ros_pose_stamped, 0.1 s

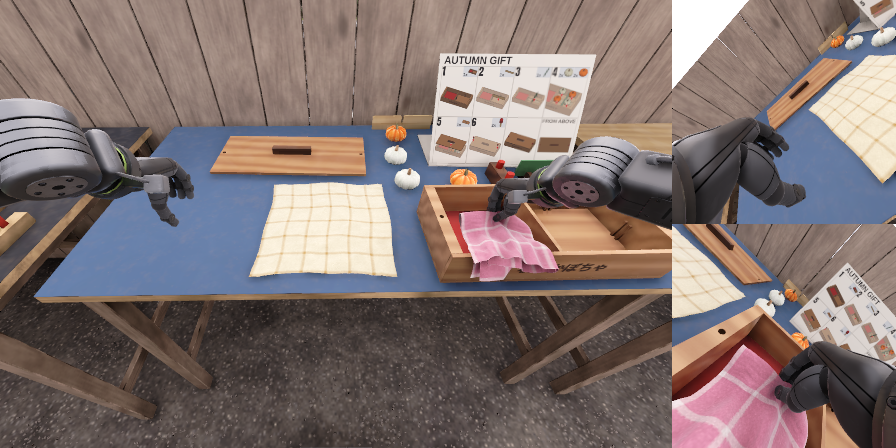R 528 -322 94, 0 0 -100, 100 3 0, 0, tips 12 38 102, 17 49 105, 3 50 105, -11 45 102, -23 46 92. L 464 253 182, 9 0 -100, -100 -1 -9, 46, tips 12 -10 104, 18 -68 106, 3 -68 105, -11 -69 102, -23 -70 92. Base. Head 0 46. Camera 133 0 482, 70 0 -72, 0 -100 0
right_pose: {position: {x: 0.5275, y: -0.3219, z: 0.0943}, orientation: {x: -0.696, y: -0.718, z: 0.001, w: 0.002}}
right_gripper: {position: 0.0000}
right_thumb: {thumb_x: 0.0121, thumb_y: 0.0384, thumb_z: 0.1018}
right_index: {index_x: 0.0169, index_y: 0.0491, index_z: 0.1049}
right_middle: {middle_x: 0.0035, middle_y: 0.0500, middle_z: 0.1046}
right_ring: {ring_x: -0.0109, ring_y: 0.0449, ring_z: 0.1022}
right_little: {little_x: -0.0234, little_y: 0.0462, little_z: 0.0916}
left_pose: {position: {x: 0.4644, y: 0.2531, z: 0.1821}, orientation: {x: -0.710, y: 0.703, z: -0.031, w: 0.033}}
left_gripper: {position: 0.0459}
left_thumb: {thumb_x: 0.0121, thumb_y: -0.0098, thumb_z: 0.1044}
left_index: {index_x: 0.0178, index_y: -0.0683, index_z: 0.1057}
left_middle: {middle_x: 0.0033, middle_y: -0.0684, middle_z: 0.1055}
left_ring: {ring_x: -0.0106, ring_y: -0.0687, ring_z: 0.1024}
left_little: {little_x: -0.0228, little_y: -0.0705, little_z: 0.0918}
base: {forward: 0.0000, left: 0.0000, turn_left: 0.000}
head: {pan: 0.000, tilt: 0.800}

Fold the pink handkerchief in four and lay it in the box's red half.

right_pose: {position: {x: 0.5316, y: -0.3221, z: 0.0885}, orientation: {x: -0.697, y: -0.718, z: 0.001, w: 0.001}}
right_thumb: {thumb_x: 0.0145, thumb_y: 0.0489, thumb_z: 0.0975}
right_index: {index_x: 0.0170, index_y: 0.0399, index_z: 0.1015}
right_middle: {middle_x: 0.0038, middle_y: 0.0466, middle_z: 0.1035}
right_ring: {ring_x: -0.0109, ring_y: 0.0448, ring_z: 0.1022}
left_pose: {position: {x: 0.4643, y: 0.2529, z: 0.1822}, orientation: {x: -0.710, y: 0.703, z: -0.031, w: 0.032}}
left_gripper: {position: 0.0461}
left_thumb: {thumb_x: 0.0122, thumb_y: -0.0096, thumb_z: 0.1044}
left_index: {index_x: 0.0179, index_y: -0.0679, index_z: 0.1057}
left_middle: {middle_x: 0.0033, middle_y: -0.0680, middle_z: 0.1055}
left_ring: {ring_x: -0.0105, ring_y: -0.0683, ring_z: 0.1025}
left_little: {little_x: -0.0226, little_y: -0.0705, little_z: 0.0918}
base: {forward: -0.0001, left: 0.0002, turn_left: 0.000}
